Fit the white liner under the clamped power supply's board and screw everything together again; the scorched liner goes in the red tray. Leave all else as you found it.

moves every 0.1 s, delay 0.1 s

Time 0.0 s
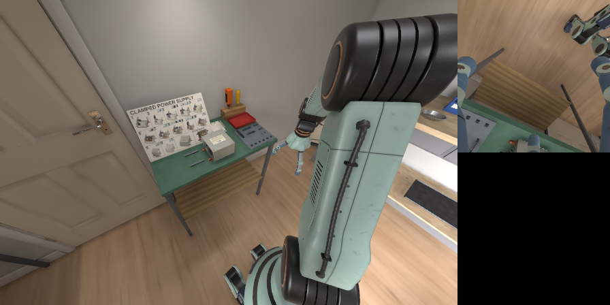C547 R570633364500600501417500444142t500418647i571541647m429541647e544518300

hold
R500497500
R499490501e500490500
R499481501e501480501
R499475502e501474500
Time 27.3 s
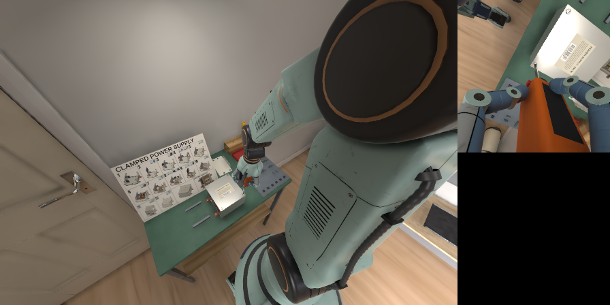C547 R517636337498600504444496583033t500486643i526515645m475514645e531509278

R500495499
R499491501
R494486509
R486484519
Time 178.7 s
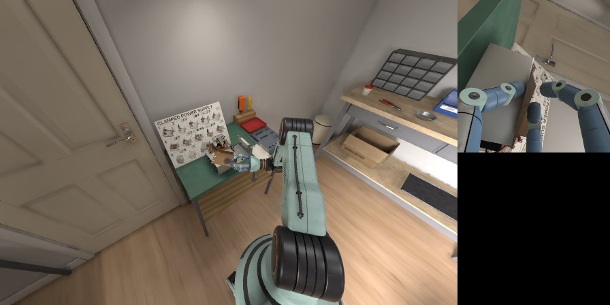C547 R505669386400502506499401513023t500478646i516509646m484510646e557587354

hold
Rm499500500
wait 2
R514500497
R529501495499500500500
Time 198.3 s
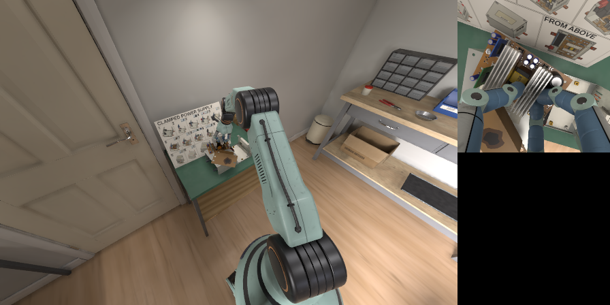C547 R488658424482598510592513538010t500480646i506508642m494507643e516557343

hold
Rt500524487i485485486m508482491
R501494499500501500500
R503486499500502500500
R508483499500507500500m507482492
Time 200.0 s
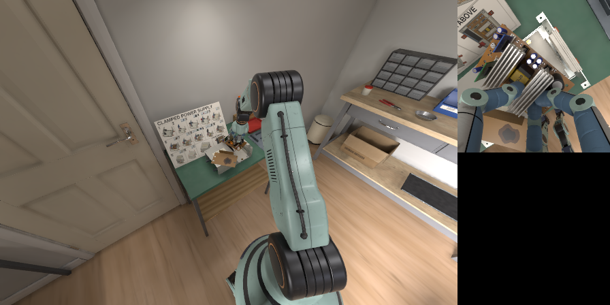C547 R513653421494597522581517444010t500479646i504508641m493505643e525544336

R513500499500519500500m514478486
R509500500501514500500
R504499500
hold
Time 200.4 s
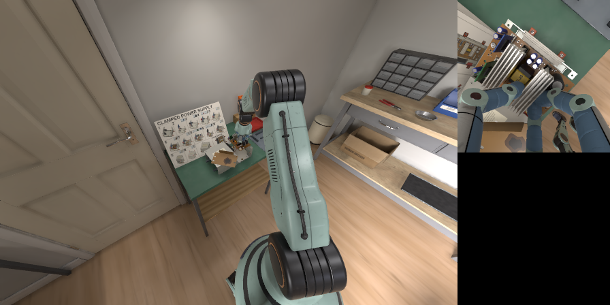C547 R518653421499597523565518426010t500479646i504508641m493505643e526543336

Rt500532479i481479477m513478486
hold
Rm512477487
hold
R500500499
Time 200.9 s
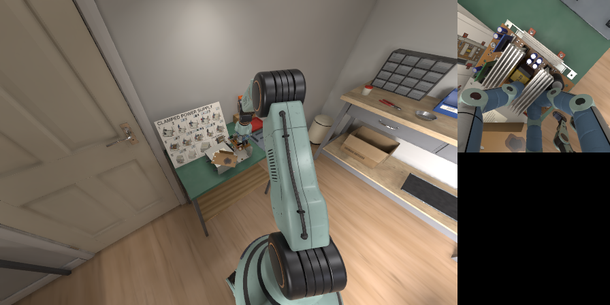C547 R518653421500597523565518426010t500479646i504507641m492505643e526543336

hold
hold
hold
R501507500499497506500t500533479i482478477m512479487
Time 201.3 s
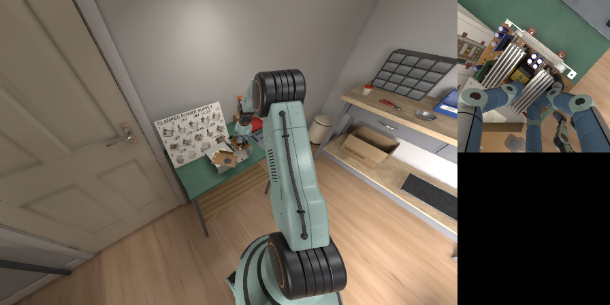C547 R518653421500597523565518426010t500479646i503507641m492505643e526543336

R502513500498493510500
R503509501499495508500
hold
R500499499
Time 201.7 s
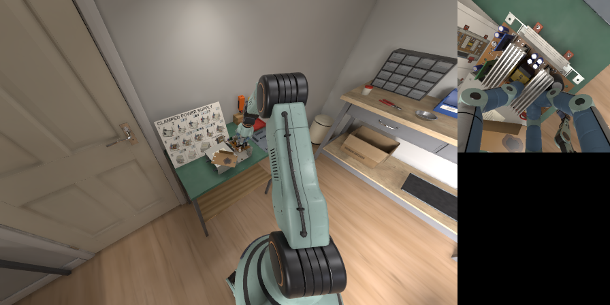C547 R519657421488597521567523430010t500478646i503507641m492505643e529546338

R500499499500500500500
Ri483477477m512480488
hold
hold
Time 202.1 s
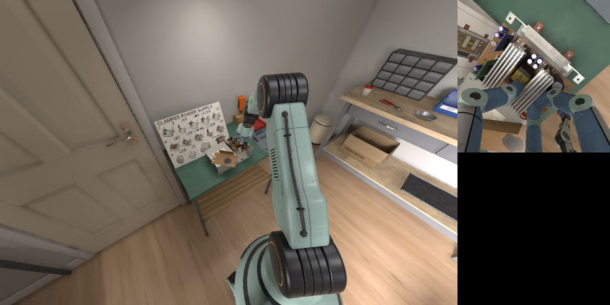C547 R519657421488597520567523430010t500478646i503507641m492505643e529546338

R500508500
R500516500499499500500
R499515501495499498500
R498508504492500495500t500533478i484476477m511481489
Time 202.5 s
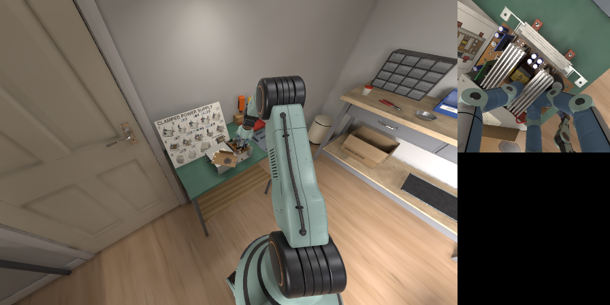C547 R519662421489598518568521430010t500478646i503507641m492505643e529548340

R497504505489500492500
R497502505488500491500
R497502506487500491500
R496501506487500491500
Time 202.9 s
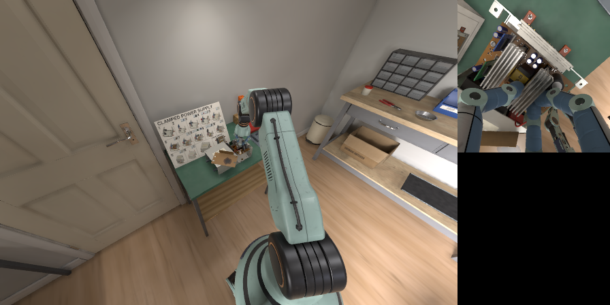C547 R518664423500600501569500428010t500478646i503507641m492505643e526558345

R496501505488500491500
R497500505489500492500
R498500503494500495500i484475477m511482490
R500500500499500499500
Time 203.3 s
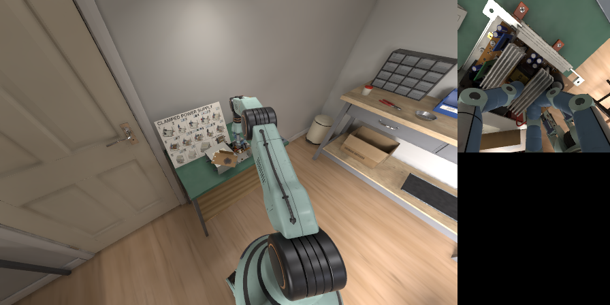C547 R517665424512598483568479430010t500478646i503507641m492505643e522576352

R502502497506500504500
R503505496511500508500
R503506494514500510500
R504507493515500510500
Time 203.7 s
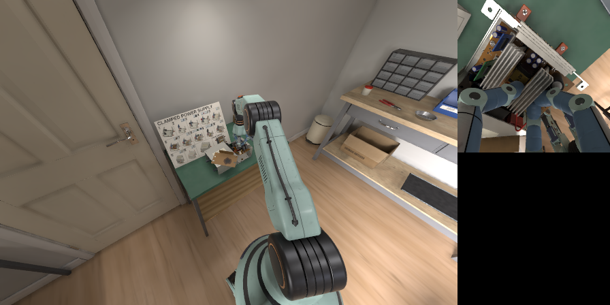C547 R518667424505600493569491428010t500478646i504507641m492505643e523570350

R504508493515500511500
R504510494514500510500
R504513495511500507500
R502513496508500505500
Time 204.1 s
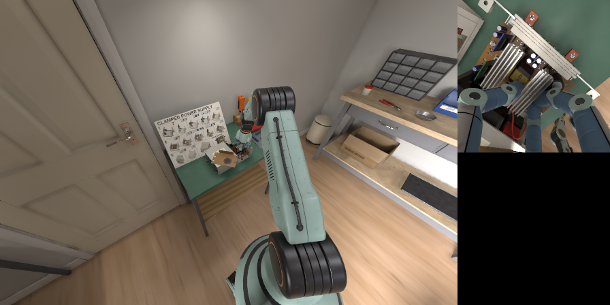C547 R519672421491599515569517429010t500478646i504507641m492505643e528557345

R501508498504500503500t500534478i485475478
R501502499
hold
R500499500
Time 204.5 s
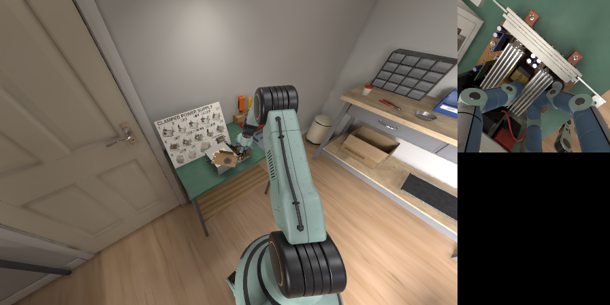C547 R519675421488597519568522430010t500478646i504507641m492505643e529556345

hold
R500500500500502501500
R500501500500503501500
R500501500
R499501500
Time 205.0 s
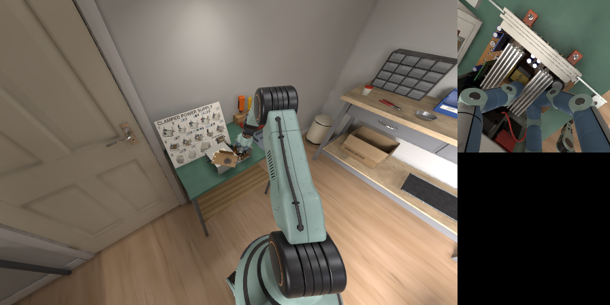C547 R519676421488597519566523428010t500478646i504507641m492505643e529556345

R500501499500500500500
R500500499
R500500500500501500500
hold
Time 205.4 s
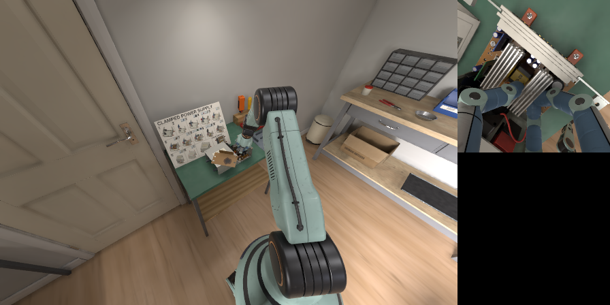C547 R519676421488597519566522428010t500478646i504507641m492505643e529557345

Rt499534477i486475479
R500499500500498500500
hold
R500500500501500501500
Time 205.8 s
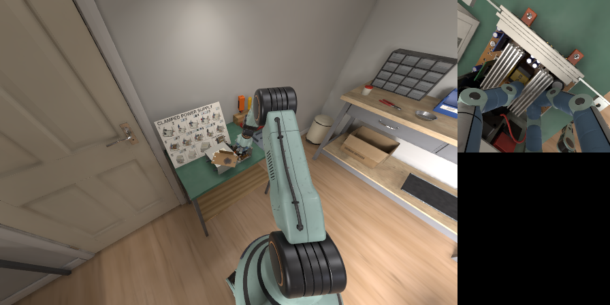C547 R519677421488597519566522428010t500478646i504507641m492505643e529557345

hold
hold
R500498500500500500500
hold
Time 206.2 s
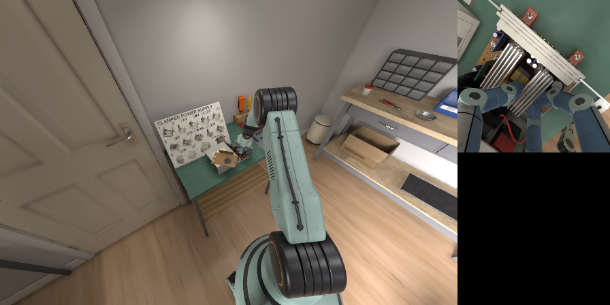C547 R519677421487597519566523429010t500478646i504507641m492505643e529557345

R500499500
hold
hold
R500500500
R500501500
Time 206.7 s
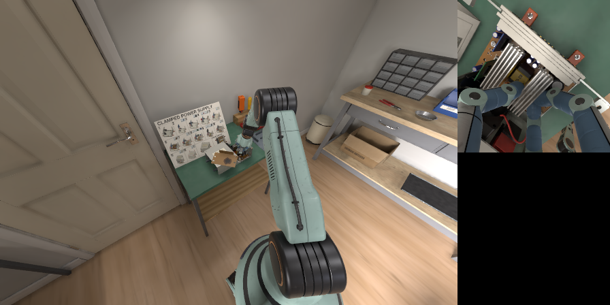C547 R519677421487597519566523428010t500478646i504507641m492505643e529557345

R500502500
R500502500
R500503500t499534477i487475480
hold
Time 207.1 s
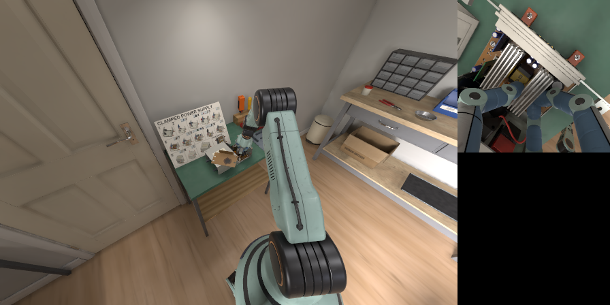C547 R519678421488597519566522429010t500479646i504507641m492505643e529558346

hold
R500503500500499501500
R500502500500498501500
R500502500
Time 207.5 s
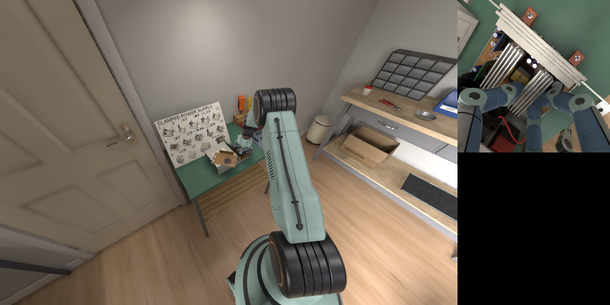C547 R519678421488597519567522429010t500478646i504507641m492505643e529558346

R500501500501499501500
R500501501500500501500
R500501501500501501500
R500501500500502501500
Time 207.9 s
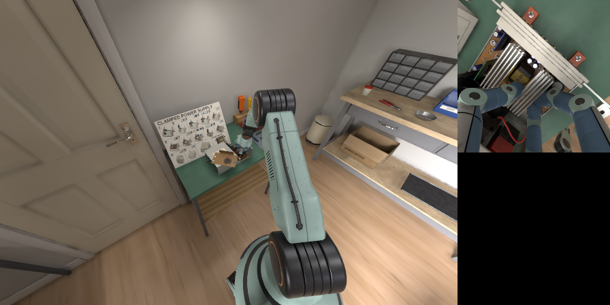C547 R519678421488598518568521430010t500479646i503507641m492505643e529558346

hold
R500501500500501500500
hold
R499501500500501500500
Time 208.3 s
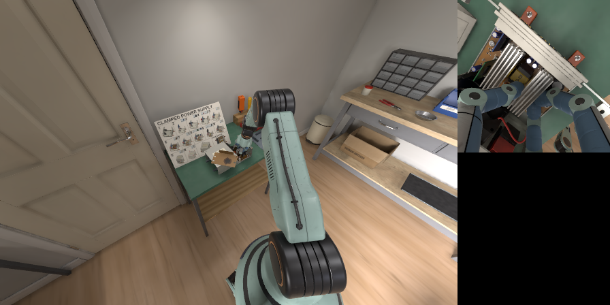C547 R519678421489598517567520429010t500479646i504507641m492505643e529559346

R499502500
R500502500500500500500t499535477i488475481m512482490
hold
hold
R500499500
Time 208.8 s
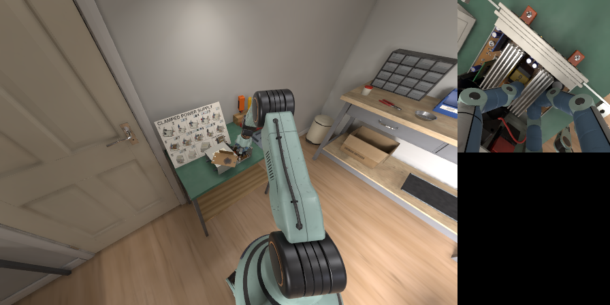C547 R519678421490598517567520429009t500479646i504507641m492505644e529559347

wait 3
R500501500t499523488i490485489m508489494
Rt500504498i499497498m501498499
Rt500498500i502501500m499501500
Rt500496500i503502500m497501500
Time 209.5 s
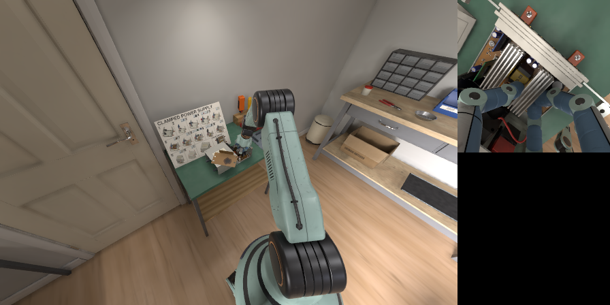C547 R519678421489598517567520429011t500478646i504507641m492506644e529559346

R500501501t500496500i504502500m496502500
Rm497501500
Rt500501500i504501501
Rt500504500
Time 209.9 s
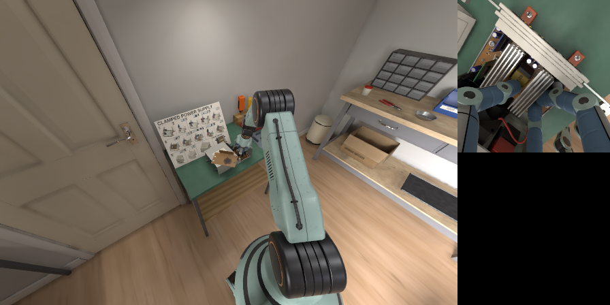C547 R519678421490598517567519429018t500473646i506509641m489508644e529559346

R500500500500501499500i504501502
R499500499502505497500
R497499499503508495500
R497498499503509494500i502501501
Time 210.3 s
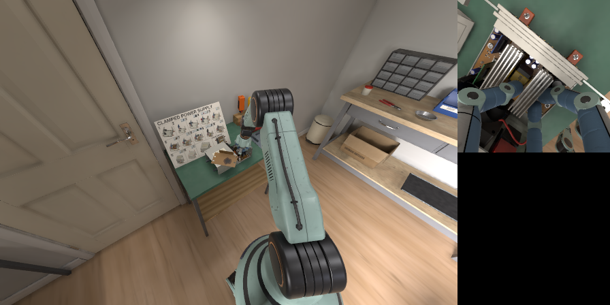C547 R519678421494598519564518426018t500477646i509509642m488508644e527558346

R498497500503507495500t500501499
Ri499500499m499499500
R499499500501501499500m499498500
Rt500501500i498499499
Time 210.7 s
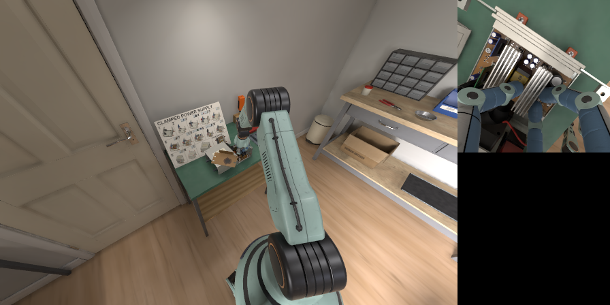C547 R518677421501598522559517421019t500477646i510510642m488509644e524557345

hold
R500494500m500497500
R500482500
R501473500500498500500
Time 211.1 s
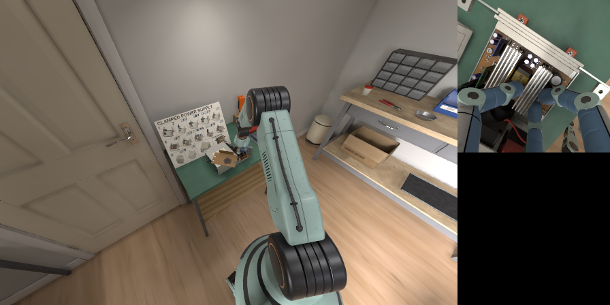C547 R518676421501597522559517421018t500477646i508510642m487509645e524556344

R502472501500493500500m501496499
R503477502499489500500t500499500i506502502m494503500
R503482503499488500500t500498501i510502504m493505502
R502487502500490500500i511503504m492506502
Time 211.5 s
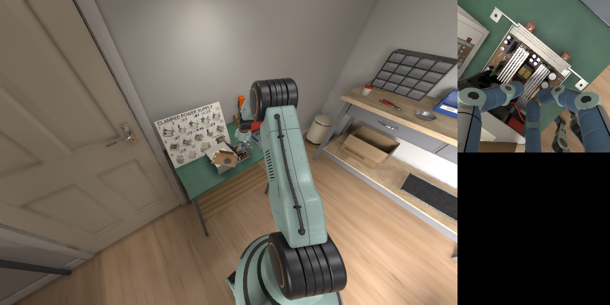C547 R519664422499598522568517429020t500477646i511510642m485508644e526550341

R501494501500494500500t500498501i508502503
R500499500t500499500
Ri503500501
hold
R502498497
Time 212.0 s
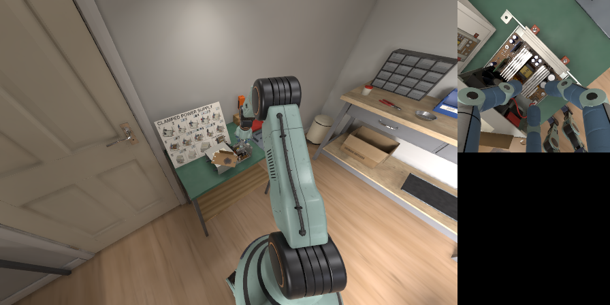C547 R519662422497598522573517434033t500475646i520512646m479512646e527548340

R507493490
R510491486
R506494491
hold
